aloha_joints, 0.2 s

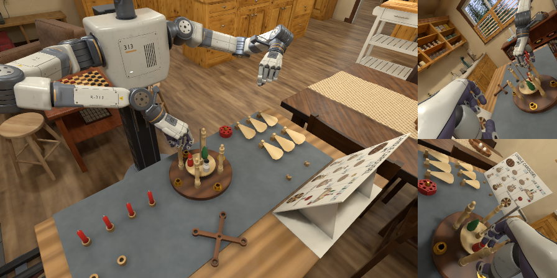R joints 105 43 -114 122 65 -43 47, 482 -61 161, 0 2 -100, 71 71 1, 32, tips 14 23 125, 24 70 126, 6 70 125, -10 41 61, -21 39 55. L joints 36 65 -13 102 113 -70 -40, 517 295 290, 19 -36 -91, -43 81 -41, 18, tips 17 -24 107, 17 -70 108, 7 -44 74, -10 -40 66, -21 -39 59. Torso joints 708. Base. Camera 1019 -356 746, -57 46 -68, 61 79 2
[0.624, 1.130, -0.222, 1.788, 1.969, -1.230, -0.690, 0.19, 0.017, -0.024, 0.107, 0.017, -0.070, 0.108, 0.007, -0.044, 0.074, -0.010, -0.040, 0.066, -0.021, -0.039, 0.059, 1.828, 0.742, -1.981, 2.121, 1.132, -0.747, 0.822, 0.33, 0.014, 0.023, 0.125, 0.024, 0.070, 0.126, 0.006, 0.070, 0.125, -0.010, 0.041, 0.061, -0.021, 0.039, 0.055, 0.708, 0.000, 0.000, 0.000]

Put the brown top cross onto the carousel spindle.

[0.624, 1.130, -0.222, 1.788, 1.968, -1.230, -0.689, 0.19, 0.017, -0.024, 0.107, 0.016, -0.070, 0.107, 0.007, -0.044, 0.073, -0.010, -0.040, 0.066, -0.021, -0.039, 0.059, 1.828, 0.742, -1.982, 2.121, 1.132, -0.747, 0.822, 0.32, 0.014, 0.024, 0.125, 0.023, 0.070, 0.126, 0.006, 0.069, 0.125, -0.010, 0.040, 0.066, -0.021, 0.039, 0.057, 0.708, 0.000, 0.000, 0.000]
